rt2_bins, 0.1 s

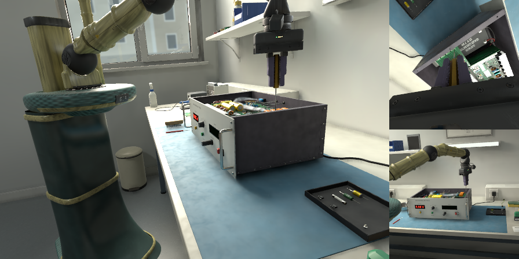R 729 89 248, 0 0 -100, -92 -39 0, 15. Camera 855 -537 307, -51 82 -27, 86 51 -8

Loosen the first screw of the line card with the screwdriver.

0 128 127 129 128 128 87 255
